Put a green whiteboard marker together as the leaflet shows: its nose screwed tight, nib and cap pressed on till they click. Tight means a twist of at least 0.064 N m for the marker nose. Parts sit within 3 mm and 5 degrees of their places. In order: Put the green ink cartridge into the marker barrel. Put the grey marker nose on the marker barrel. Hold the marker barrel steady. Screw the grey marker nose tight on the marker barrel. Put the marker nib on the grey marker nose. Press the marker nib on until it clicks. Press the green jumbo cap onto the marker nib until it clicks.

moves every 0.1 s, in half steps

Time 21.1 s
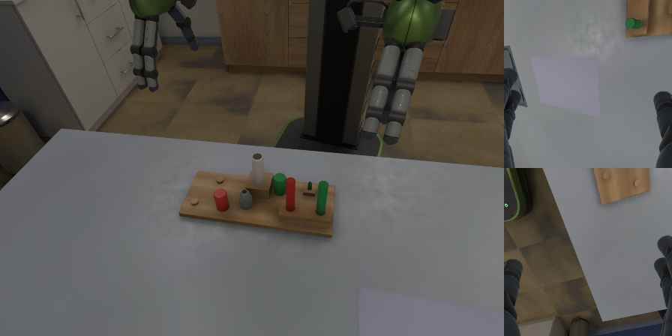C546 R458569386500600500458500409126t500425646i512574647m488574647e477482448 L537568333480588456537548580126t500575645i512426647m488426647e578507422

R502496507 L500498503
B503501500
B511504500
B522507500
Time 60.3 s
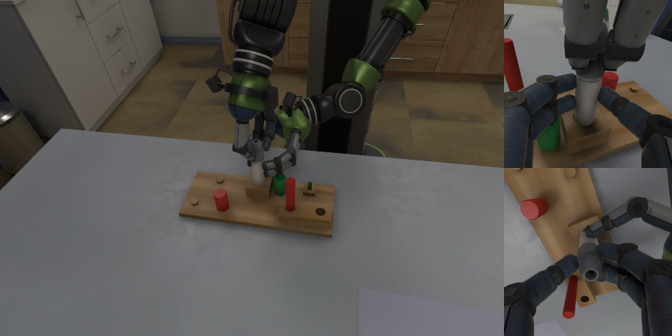C546 R493600359501600501556499583017t500483645i512517646m488517646e501537459 L495612361444516419418500557017t500517645i512482646m488483646e586542436

R499498502499628502500i500488496
R500498500500630503500m500487495
R499498502500630503500
R500498503502630501500
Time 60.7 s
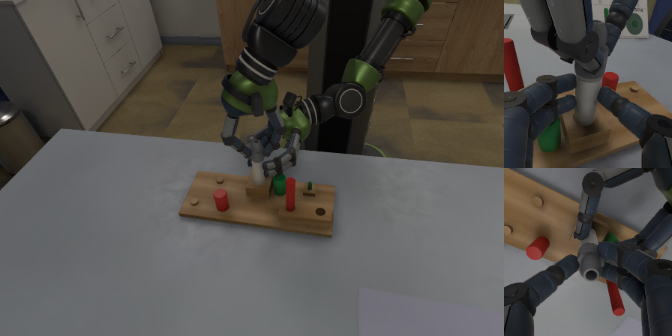C546 R493600359501600500598499521016t500483645i512517646m488517646e504531448 L495612361444516419418500557017t500517645i512482646m488483646e586541436

R500498503502630501500
R502498504502630501500
R502498504502630501500
R502498504501630498500
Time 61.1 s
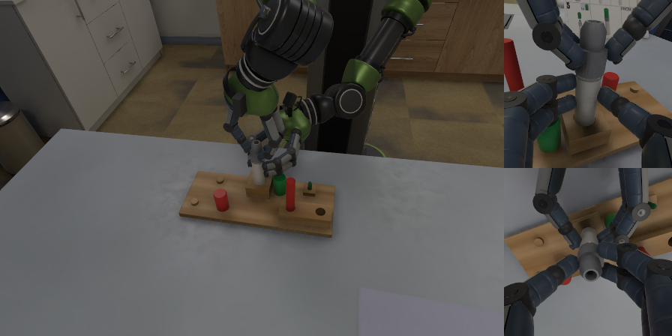C546 R493600359500600499585500447016t500483645i512517646m488517646e504521434 L495612361444516419418500557017t500517645i512482646m488483646e586541436

R502498504501630498500
R502496504501630498500
R501496506501630498500
R502496504501630496500
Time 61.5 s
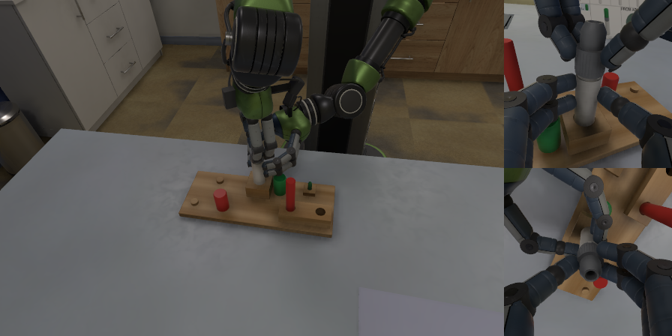C546 R493600359499600499524499403016t500483645i512517646m488517646e500509422 L495612361444516419418500557017t500517645i512482646m488483646e586541436

R502498504501630496500
R502498504500630497500
R503498503500632497500
R503498503498632496500
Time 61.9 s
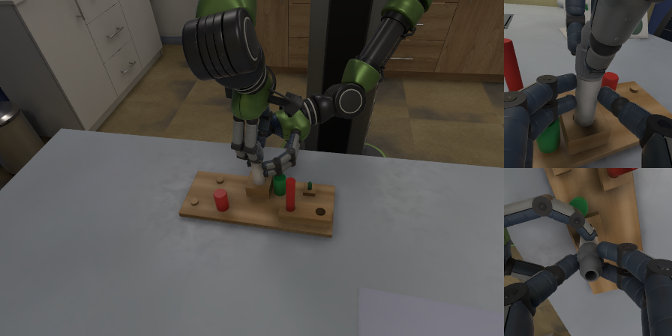C546 R493600359499600500449499414016t500483645i512517646m488517646e494511424 L495612361444516419418500557017t500517645i512482646m488483646e586542436

R503498503498630496500
R503498503498630496500
R503498500498630496500
R503498500497632497500
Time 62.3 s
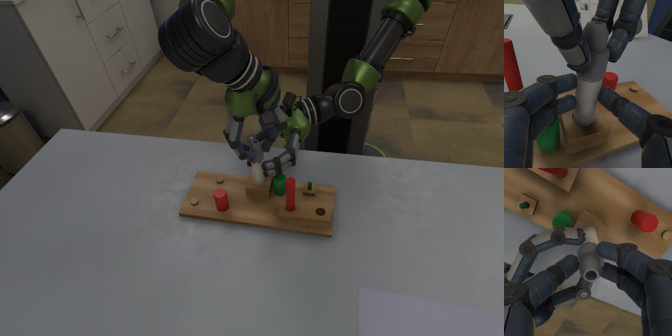C546 R494600359499600501404499474016t500483645i512517646m488517646e491524437 L495612361444516419418500557017t500517645i512483646m488483646e587542436

R501498498497632497500
R501498498497632497500
R501498498497630497500
R501498498496630499500
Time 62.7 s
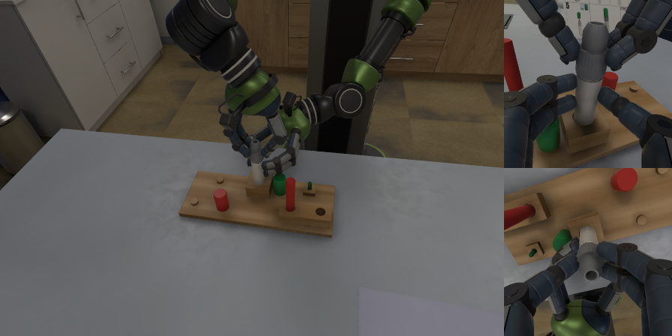C546 R494600359499600501413499549016t500483645i512517646m488517646e493533451 L495612361444516419418500557017t500517645i512483646m488483646e587542436

R500498500497630500500
R500498500497630500500
R501498498494622501500
R503496497494588501500
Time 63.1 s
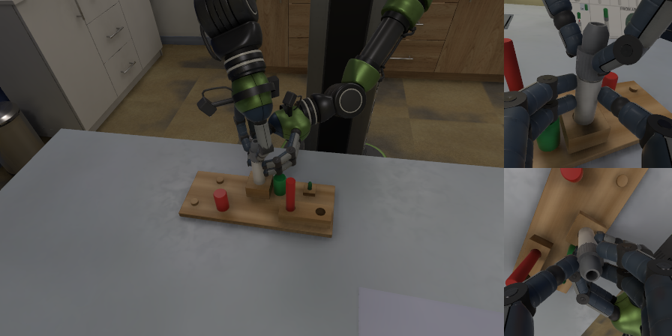C546 R493600359500600502471498596016t500483645i512516646m488516646e497537461 L495612361444516419418500557017t500517645i512483646m488483646e587542436

hold
R501496498497516500500
hold
hold
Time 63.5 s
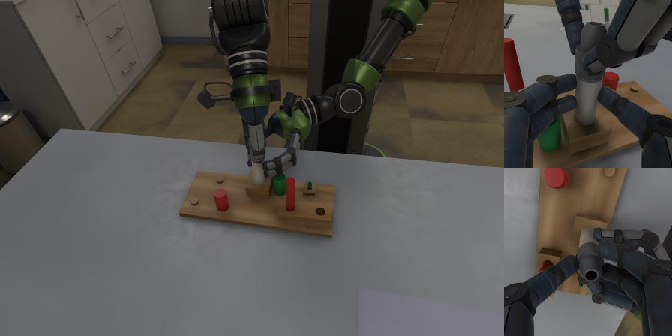C546 R494600359500600500491500600016t500483645i512517646m488517646e498538462 L495612361444516419418500557017t500517645i512482646m488483646e587542436

Rt500512496i500490496m500490496
Rt500504499i500496499m500496499
Rt500499500i500501500m500501500
Rt500498500i500502500m500502500
R500498503500492500500t500497500i500503500m500503500
R500500503500480500500t500497500i500504500m500504500
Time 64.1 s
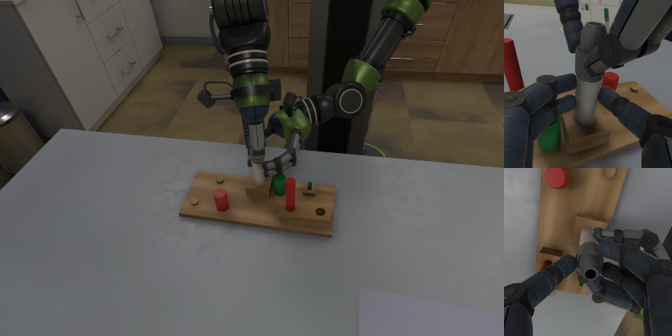C546 R494600358500600500490500599022t500480645i512519647m488519647e498538462 L495612361444516419418500557017t500517645i512482646m488483646e586542436

R500500503500446500500t500496500i500505500m500504500
R500500503500410500500i500503500
R502498501500384500500m500502500
R503498500498372499500t500499500
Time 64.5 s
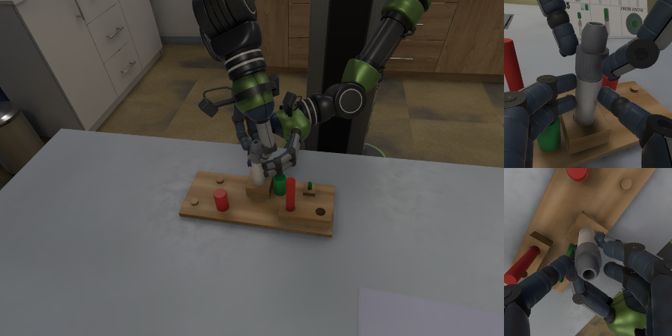C546 R493600359499600501448499586030t500477645i512523647m488523647e496537459 L495612361444516419418500557017t500517645i512482646m488483646e586541436

R503498500498368499500t500499500
R502498501498366499500
R502496501500366497500
R502496504501368498500
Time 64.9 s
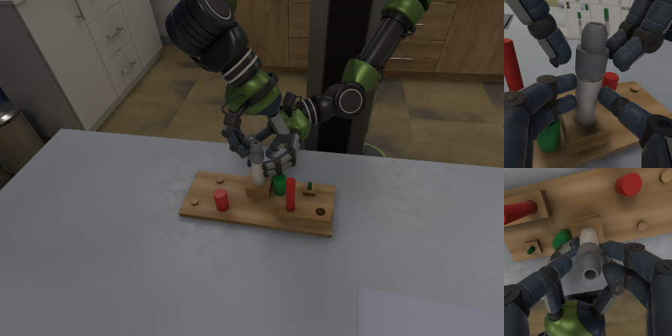C546 R494601359499600499403499524031t500476645i512523647m488523647e492531448 L495612361444516419418500557017t500517645i512482646m488483646e586541436

R502496504501368498500
R502498504503368500500
R501498506503368500500
R501496506502368501500
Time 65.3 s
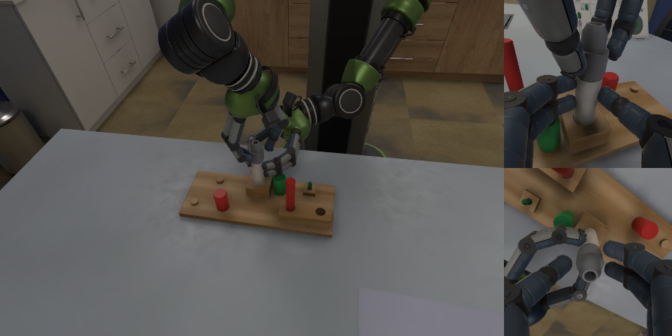C546 R494601359500600499415499448031t500476645i512523647m488523647e491519432 L495612361444516419418500557017t500517645i512482646m488483646e586542436

R501496506502366501500
R499496504502366501500
R499496504502366501500
R499496504502368501500
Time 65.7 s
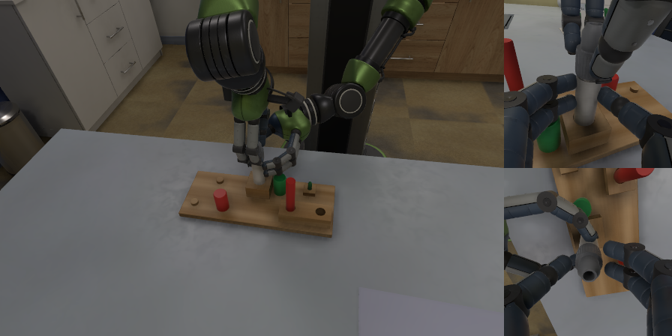C546 R493601359501600499477499403031t500476645i512523647m488523647e495508421 L495612361444516419418500557017t500517645i512482646m488483646e587542436

R499496504500368503500
R499496504500368503500
R499498504500366503500
R497498503500366503500
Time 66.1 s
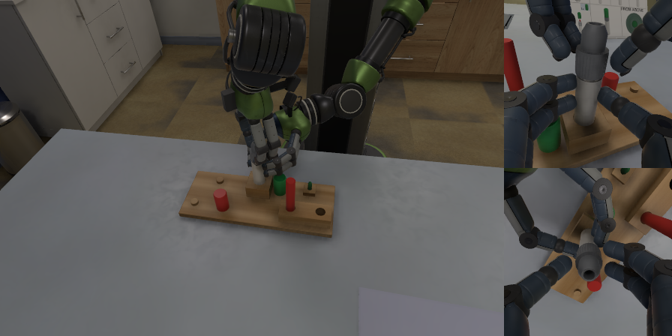C546 R493600359501600500553499415031t500476645i512523647m488523647e501513425 L495612361444516419418500557017t500517645i512482646m488483646e587542436

R499498502497366503500
R499498502497368503500
R499498502497368503500
R499498502497368503500
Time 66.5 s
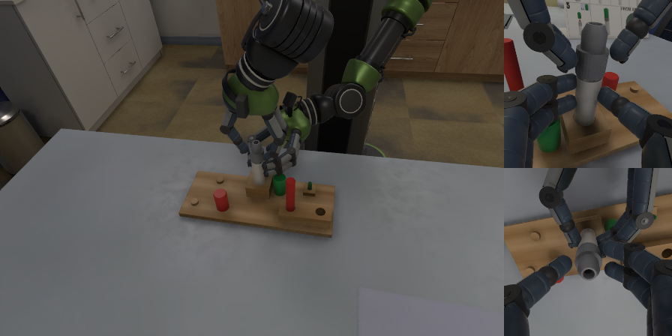C546 R493600359501600500598499478031t500476645i512523647m488523647e504526439 L495612361444516419418500557017t500517645i512482646m488483646e586542436

R499498502499366502500
R500498500499366502500
R500500500497368500500
R500500500497368500500
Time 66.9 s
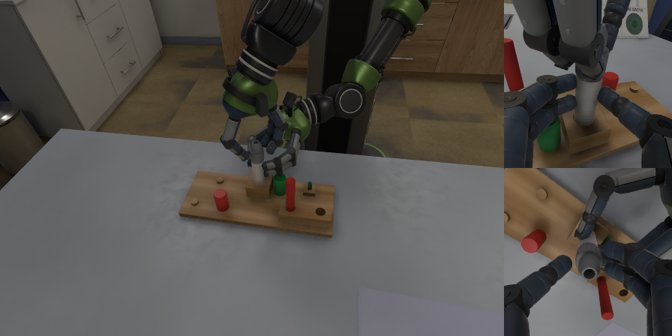C546 R493600359501600502584499554031t500476645i512523647m488523647e503534453 L495612361444516419418500557017t500517645i512482646m488483646e586541436

R500498500496370499500
R501498498496374499500
R501496498494408501500
R501498498496448499500
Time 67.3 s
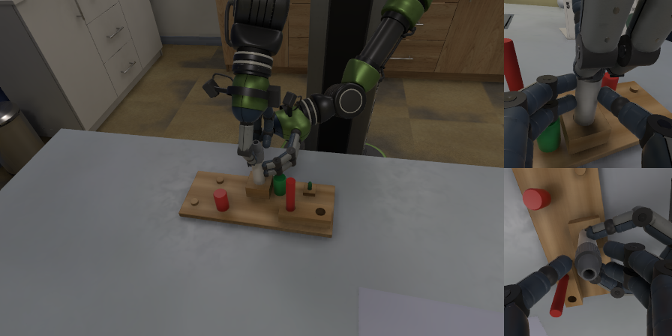C546 R493600359500600501527499596031t500476645i512523647m488523647e500538461 L495612361444516419418500557017t500517645i512482646m488483646e586541436

hold
hold
hold
Rt500502500i500497500m500497500
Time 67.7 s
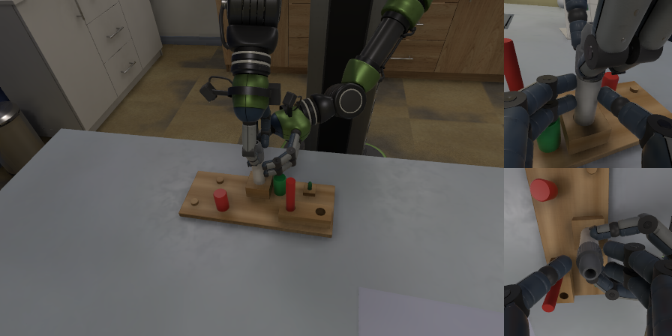C546 R493600358500600500519500598031t500476645i512523647m488523647e500538462 L495612361444516419418500557017t500517645i512482646m488483646e586541436

Rt500505500i500495500m500495500
R500498503500502500500i500495500m500495500
Rt500505500i500495500m500495500
R500498503500502500500t500505500i500495500m500495500
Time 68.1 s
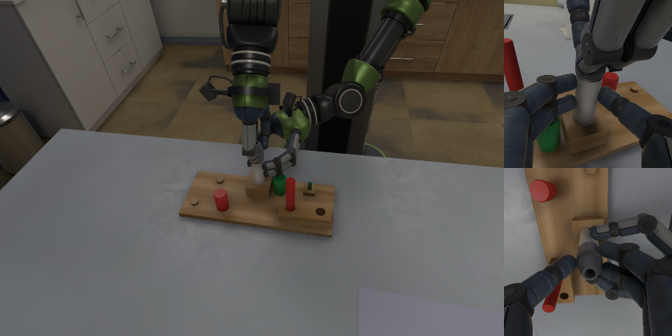C546 R493600359500600500519500598021t500480646i512518647m488518647e500538462 L495612361444516419418500557017t500517645i512482646m488483646e586541436

R502498501500506500500t500499500i500497500m500495500
R500500500500524500500t500503499i500497499m500497499
R499500502500546500500t500510496i500493497m500493497
R500500503500578500500t500516493i500489495m500490495
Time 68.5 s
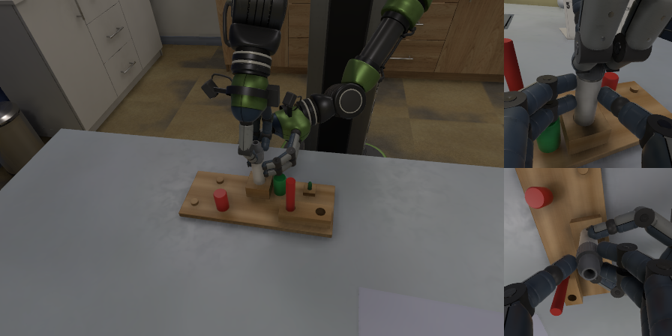C546 R493600359501600500536499593018t500481645i512517647m488516647e500538461 L495612361444516419418500557017t500517645i512483646m488483646e586541436

R500500503500604500500t500516493i500488495m500489495
R499498502499622502500t500516494m500489496
R499498502499628502500i500488496
R499498502500630503500t500515495
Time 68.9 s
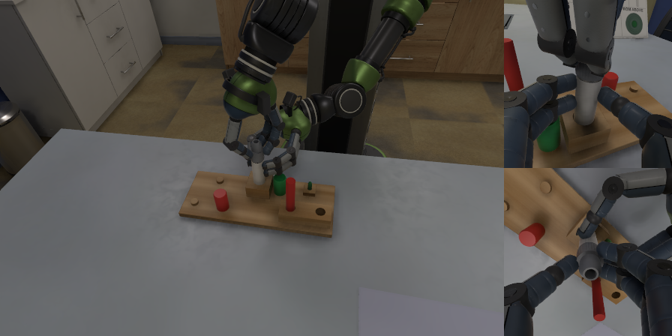C546 R493601359501600500588499548017t500483644i512516646m488516646e503535455 L495612361444516419418500557017t500517645i512483646m488483646e586542436

R499498502502630501500
R500498503502630501500
R500498503502630501500
R502498504502630501500
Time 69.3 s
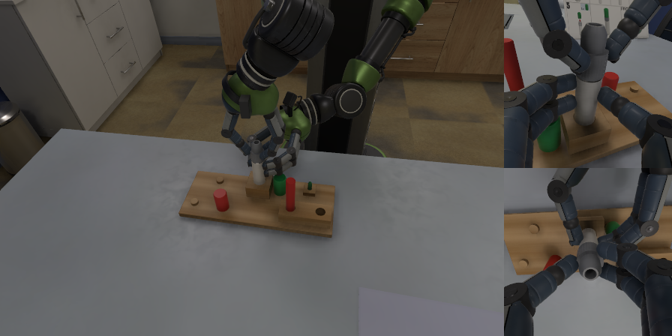C546 R493601359501600499596499472017t500483645i512517646m488516646e505527441 L495612361444516419418500557017t500517645i512482646m488483646e586542436

R502498504502630501500
R502498504500628500500
R501498506501628498500
R502498504501628498500
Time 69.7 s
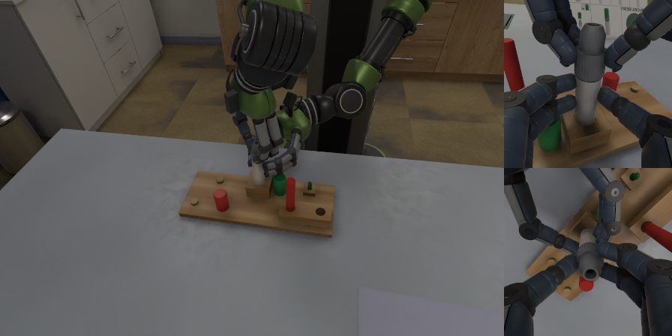C546 R494601359500600499550499413017t500483645i512517646m488516646e502515427 L495612361444516419418500557017t500517645i512482646m488483646e587542436

R500496503501630498500
R502496504501630498500
R502496504501630498500
R502498504501630498500
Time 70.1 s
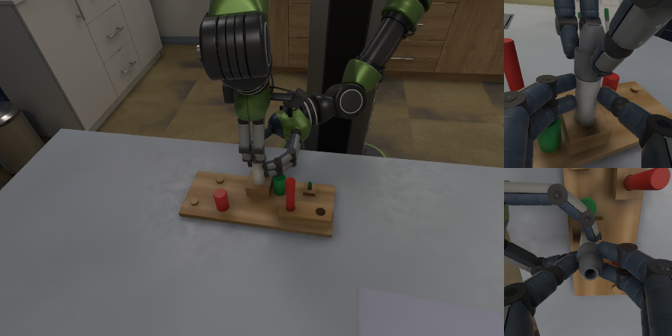C546 R494601359500600499475499403017t500483645i512517646m488516646e496508421 L495612361444516419418500557017t500517645i512482646m488483646e587542436

R502498504501630498500
R500498503500630497500
R502498501500628497500
R502498501500628497500
